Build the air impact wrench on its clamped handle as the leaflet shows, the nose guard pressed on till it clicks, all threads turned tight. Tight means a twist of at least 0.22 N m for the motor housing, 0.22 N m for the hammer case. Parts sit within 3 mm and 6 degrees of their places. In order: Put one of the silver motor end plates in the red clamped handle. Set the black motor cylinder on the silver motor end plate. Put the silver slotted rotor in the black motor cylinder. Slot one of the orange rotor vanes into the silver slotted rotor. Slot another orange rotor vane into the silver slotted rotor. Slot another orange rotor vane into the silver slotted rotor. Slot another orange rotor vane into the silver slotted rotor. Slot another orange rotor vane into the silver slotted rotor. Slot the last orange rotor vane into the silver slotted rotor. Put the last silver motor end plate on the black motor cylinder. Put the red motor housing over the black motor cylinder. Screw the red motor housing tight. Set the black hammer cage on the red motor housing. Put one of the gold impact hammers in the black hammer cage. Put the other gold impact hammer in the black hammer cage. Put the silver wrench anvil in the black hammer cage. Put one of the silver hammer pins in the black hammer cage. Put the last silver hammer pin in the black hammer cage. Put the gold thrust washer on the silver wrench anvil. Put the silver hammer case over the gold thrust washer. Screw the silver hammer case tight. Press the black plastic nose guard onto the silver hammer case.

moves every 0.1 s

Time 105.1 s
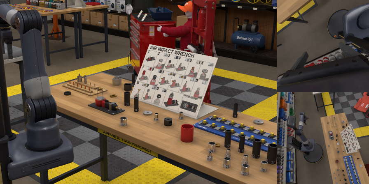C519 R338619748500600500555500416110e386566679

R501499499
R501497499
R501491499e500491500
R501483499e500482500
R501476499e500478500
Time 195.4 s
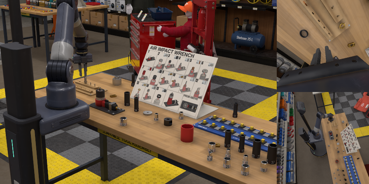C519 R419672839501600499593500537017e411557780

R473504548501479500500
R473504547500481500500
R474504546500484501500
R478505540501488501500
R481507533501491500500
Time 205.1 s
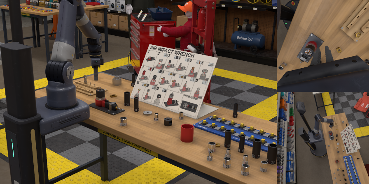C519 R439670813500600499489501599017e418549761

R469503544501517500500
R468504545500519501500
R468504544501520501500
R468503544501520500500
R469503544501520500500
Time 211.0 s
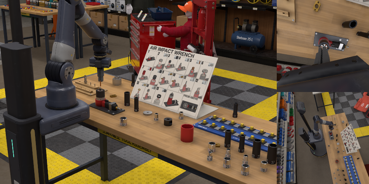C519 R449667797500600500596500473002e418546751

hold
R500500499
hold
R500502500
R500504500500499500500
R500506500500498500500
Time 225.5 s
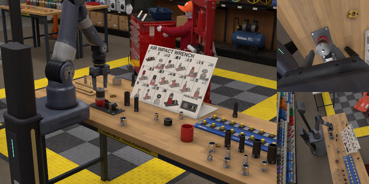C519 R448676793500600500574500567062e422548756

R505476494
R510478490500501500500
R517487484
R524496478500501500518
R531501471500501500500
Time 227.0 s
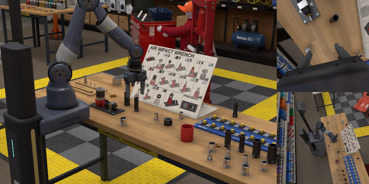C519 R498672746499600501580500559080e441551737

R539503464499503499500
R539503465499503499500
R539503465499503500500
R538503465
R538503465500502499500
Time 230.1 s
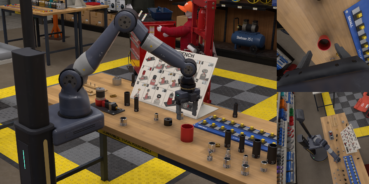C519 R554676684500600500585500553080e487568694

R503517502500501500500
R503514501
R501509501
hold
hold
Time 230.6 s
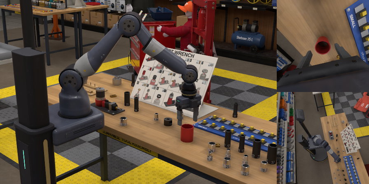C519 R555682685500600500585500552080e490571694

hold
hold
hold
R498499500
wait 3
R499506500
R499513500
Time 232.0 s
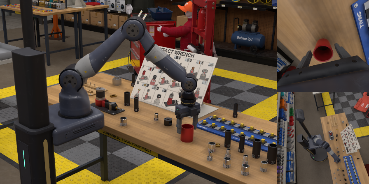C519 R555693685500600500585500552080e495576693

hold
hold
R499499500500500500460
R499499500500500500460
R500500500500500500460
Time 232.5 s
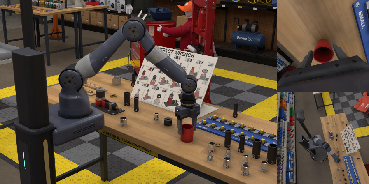C519 R555694685500600500585500552065e495577693

R500500500500500500460
R499499500500500500460
R499499500500500499490
R499499500500500499490
R499499500500500500490
hold
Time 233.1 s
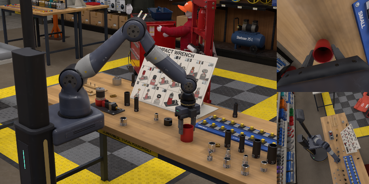C519 R555694685500600500585500552059e495577693

hold
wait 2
R500489500
R500476500
R499462500
R499453501
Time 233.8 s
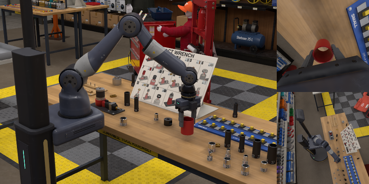C519 R555682685500600500585500552059e491572694

R497453503
R494458505
R487466512500498500500
R479476520500495500500
R471485528500491500500
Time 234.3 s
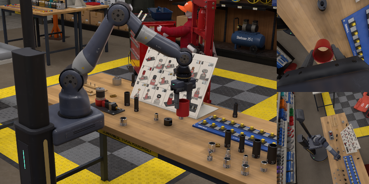C519 R549665690501600500583500555059e479561698

R467491532500488500500
R464494535500486501500
R462495537500484501500
R461495537500481500500
R462495537501479500500
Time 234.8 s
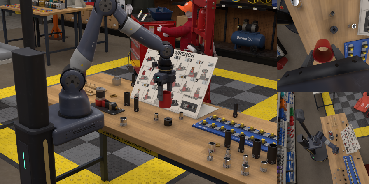C519 R528661711501600499562500579059e464551706

R462495537501477501500
R462495537500476501500
R462495537500476500500
R462495537501475500500
R462496537501474501500
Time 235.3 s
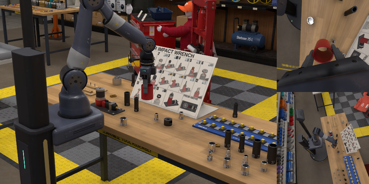C519 R510659730501600500525500597059e448546711

R463496537500474501500
R463495537500474500500
R463495537501474500500
R462495537501474501500
R463495537500475501500
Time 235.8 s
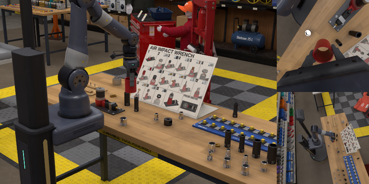C519 R487657752501600499471501596059e438544713

R463495538500475501500
R463496538501476501500
R462496538501477501500
R463495537501479500500
R463495537501481500500
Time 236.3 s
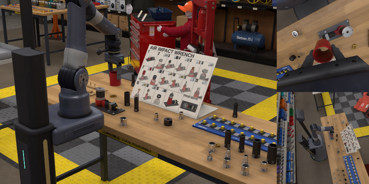C519 R467655773501600500434501575059e433544716

R463495537500483501500
R464496536500485501500
R466497534501487501500
R472499529501491501500
R479504522500494501500
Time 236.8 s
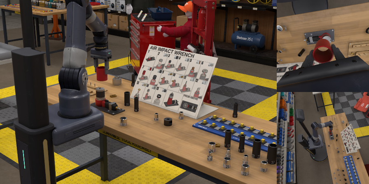C519 R450654790500600500418501557059e431545724

R488511513
R494515507
R498510502
hold
hold
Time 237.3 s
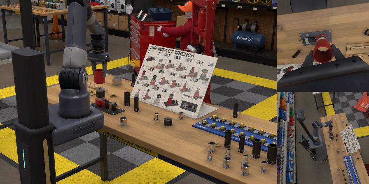C519 R447659793500600500417500556059e432547730

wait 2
R501500499
hold
R501499499
hold
R501499499
hold
R500502499
R500507498
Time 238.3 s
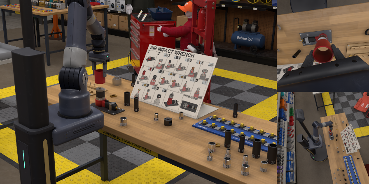C519 R447659793500600500417500556059e432547730

R500510498
R500510498
R500507499
hold
hold
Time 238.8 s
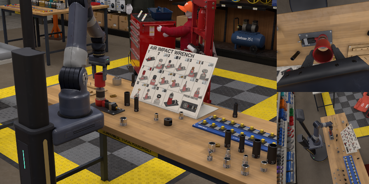C519 R447664793500600500417500556059e433548733

hold
R501500499
R501503499
R501504499
R500504499
R500505498
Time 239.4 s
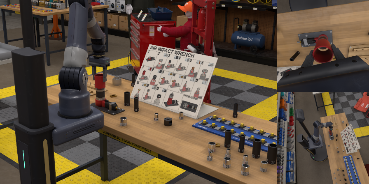C519 R448665793500600500417500556059e433549734

R500505499
R501504499
R500504499
R500505499
R500505499
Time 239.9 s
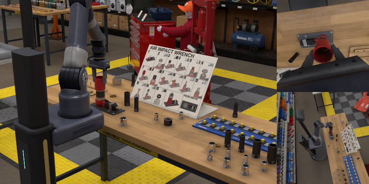C519 R447669793500600499417500556059e433549736

R501505499
R501504499501500500500
R500505499
R500505499
R500505500
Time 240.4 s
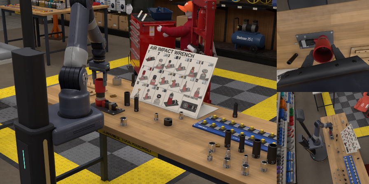C519 R447671793500600500417500556059e434550738

R500504500
R500504499
R501505499
R501505499
R500504499
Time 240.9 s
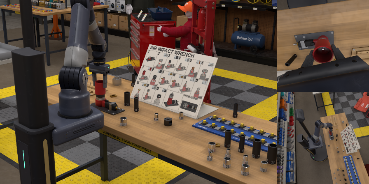C519 R448675793500600500417500556059e435551741

R500504499
R500505499
R500505499
R500505499
R501504499
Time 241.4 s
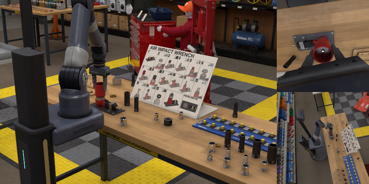C519 R447678793500600500417500556059e435552743

R501504499
R500505499
R500505499
R500505499
R500504499
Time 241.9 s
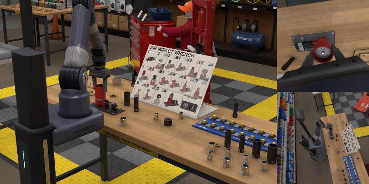C519 R448680793500600500417500556059e436554745

R500503499
hold
hold
hold
R501500499500500500510
R501500499500500500508
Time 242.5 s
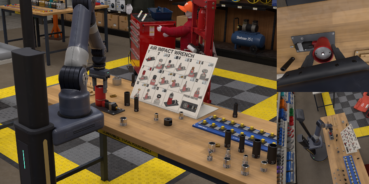C519 R448682793500600500417500556063e436554746

hold
R500499499
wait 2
R500500500
R500500500500499500500
R501500500500496500500
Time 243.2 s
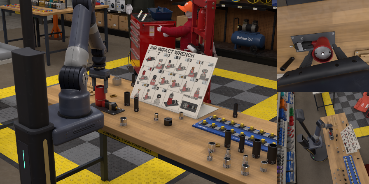C519 R448682793500600500417500556067e436554746

R501499499500493500500
R500499499
hold
hold
hold
R501500499500500500460
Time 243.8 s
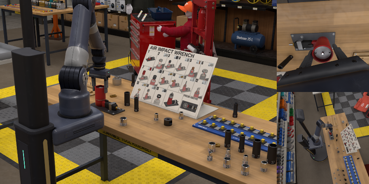C519 R448682793500600500414500551067e436554746

R501500499500500500460
R500499499500500500460
R500499499500500500490
R500499499500500500490
R500499499500500500490
R500499499500512500500
R500499499500534500500
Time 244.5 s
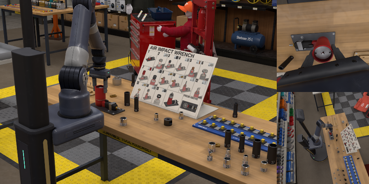C519 R448682793500600500418500557059e436554746

R500499499501549500500
R500499499501554500500
R500499499500554500500
R500499499500554500500
R500499499500554500500
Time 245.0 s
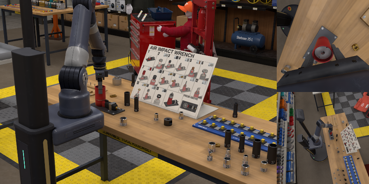C519 R448682793500600500500500600059e436554746

R500499499500555499500
R500499499500555499500
R500499499500554500500
R500499499500554500500
R500499499500554499500
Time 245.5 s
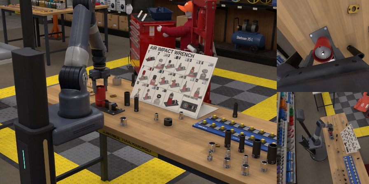C519 R448682793500600500580500560059e436554746

R500499499500554499500
R500499499500554499500
R500499499500555499500
R500498499500554499500
R500498499500554499500
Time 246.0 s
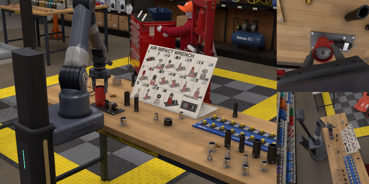C519 R448682793500600500588500453059e436554746

R500498499500554499500
R500498499500554499500
R500498499500554499500
R500498499500554499500
R500498499500555499500
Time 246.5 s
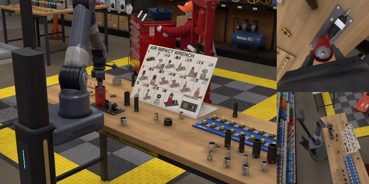C519 R448682793500600500506501400059e436554746

R500498499500554500500
R500498499500555500500
R500498499500555500500
R500498499500555500500
R500498499500554500500
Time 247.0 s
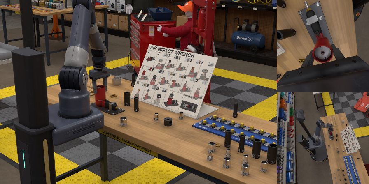C519 R448682793500600500424500435059e436554746

R500498499500554500500
R500498499500542500500
R500498499500520500500
hold
hold
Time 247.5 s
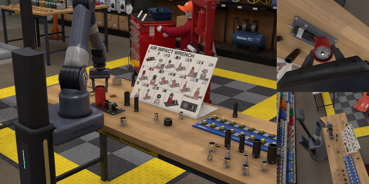C519 R448682793500600500400500498059e436554746

R500498499500500500500
hold
R500498499500500500510
R500498499500500500508
hold
hold
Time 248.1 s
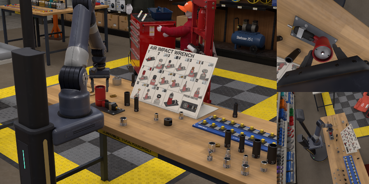C519 R448682793500600500400500498067e436554746

R500500499500488500500
R500500499500466500500
R500499499500451500500
R501499499500447500500
R501499499500446500500
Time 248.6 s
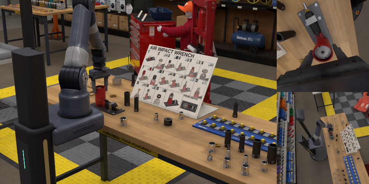C519 R448682793500600500427500431067e436554746

R500500499500446500500
R500500499500445500500
R500500499499446500500
R501499499499446500500
R500499499500445500500
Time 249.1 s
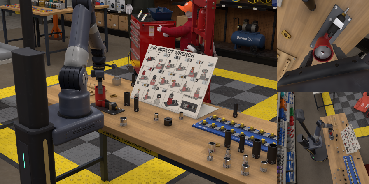C519 R448682793500600500521500402067e436554746

R500499499500445501500
R500499499500445500500
R501500499500446500500
R500500499500446500500
R501500499500446500500
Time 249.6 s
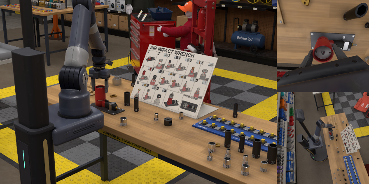C519 R448682793500600500595500468067e436554746

R500499499500445500500
R500499499500446500500
R500499499500446500500
R501500499499446500500
R501500499499446500500
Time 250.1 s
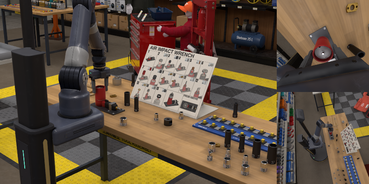C519 R448682793500600500583500556067e436554746

R500499499500446500500
R500499499500446500500
R500499499500446500500
R500500499500446500500
R500500499500445500500
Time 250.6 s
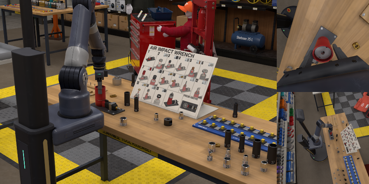C519 R448682793500600500484500599067e436554746

R500500499500445500500
R501499499500446500500
R501499499500446501500
R500499499500459501500
R500500499500480500500
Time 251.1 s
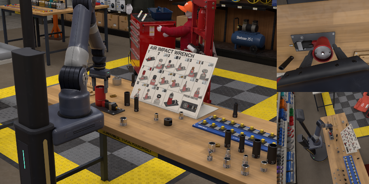C519 R448682793500600500415500553067e436554746

hold
hold
hold
R500499499500500500460
R500499499500500500460
R501499500500500500460
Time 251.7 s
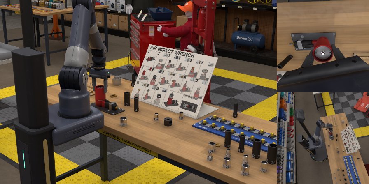C519 R448682793500600500413500549059e436554746

R500499500500500500490
R500499500501500500490
R500499500501500500490
R500499500500512500500
R500499500500534500500
R500499500500549500500
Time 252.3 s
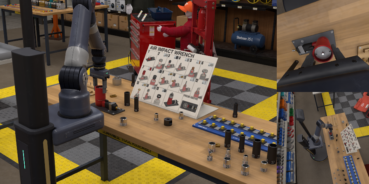C519 R448682793500600500434500575058e436554746

R500499500500554500500
R500499500501555500500
R501499500501556500500
R501499499500555500500
R501499499500554499500
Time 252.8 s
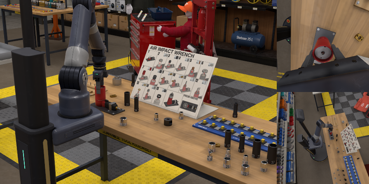C519 R448682793500600500530500595058e436554746

R501499499500554499500
R500499499500555499500
R500499499500554499500
R500499499500554499500
R500499499500555499500
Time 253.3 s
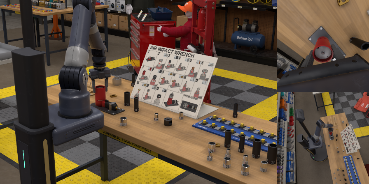C519 R448682793500600500597500524058e436554746

R500499499500555499500
R500499499500555499500
R500499499500554499500
R500499499500555499500
R500499499500555499500
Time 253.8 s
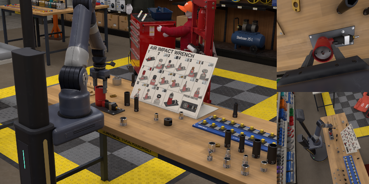C519 R448682793499600500577501436058e436554746

R500499499500554499500
R500499499500554499500
R500499499500555499500
R500498499500554499500
R500498499500554499500
